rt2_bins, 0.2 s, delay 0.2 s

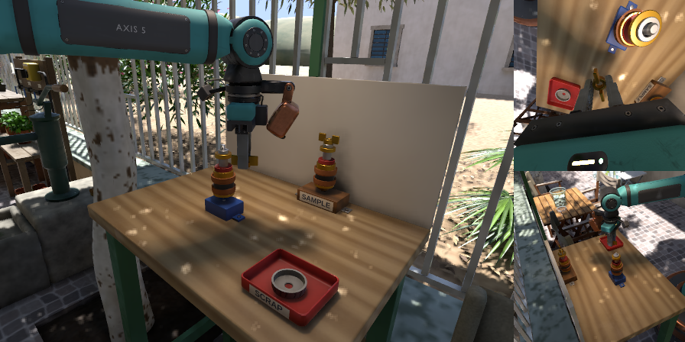R 614 25 166, 0 0 -100, 55 84 0, 23. Camera 369 -516 366, 42 84 -35, 90 -45 2

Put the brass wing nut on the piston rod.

0 125 158 131 128 128 128 226
